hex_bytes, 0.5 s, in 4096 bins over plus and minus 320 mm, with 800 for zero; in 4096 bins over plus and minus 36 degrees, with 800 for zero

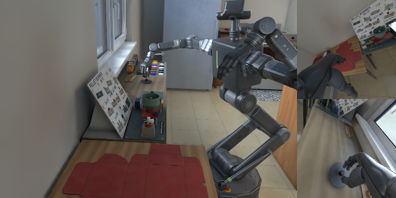R 0 575 1993, 0 100 0, -61 0 -80, 24, tips 15 28 124, 24 67 126, 6 67 125, -10 40 66, -22 39 59. L 352 295 1056, 0 100 0, 96 0 28, 96, tips 15 12 123, 21 -106 124, 4 -106 125, -13 -107 122, -28 -104 102. Base. Camera 630, 1 36 93, 100 -2 0

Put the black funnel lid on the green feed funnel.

7F181D89E7E37FA7E3BF38008008008008008008008008008008008008008008007FF802800800800800000800800800800800800800800800800800800800800800800800800
